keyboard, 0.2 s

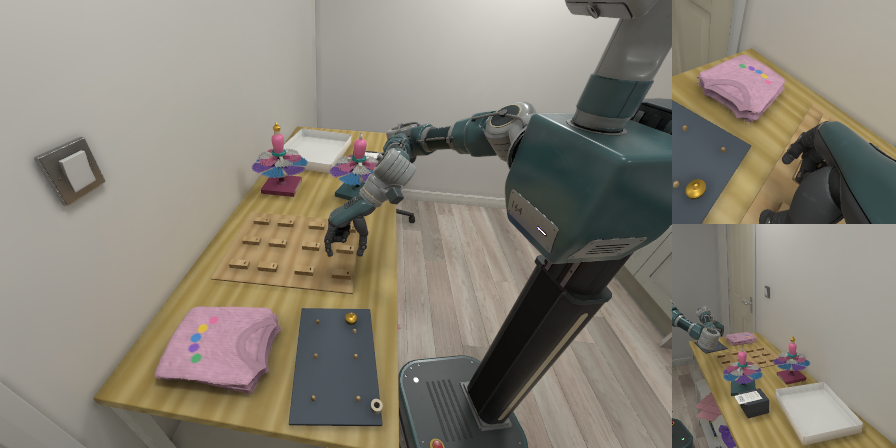R 32 489 546, 1 97 -22, -100 -1 -5, 36, tips 15 12 125, 15 82 126, 6 44 74, -10 40 66, -22 39 59. Base. Camera 634, 1 60 80, 100 -2 0

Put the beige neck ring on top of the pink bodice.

> d10 f12 s52 i1 q3
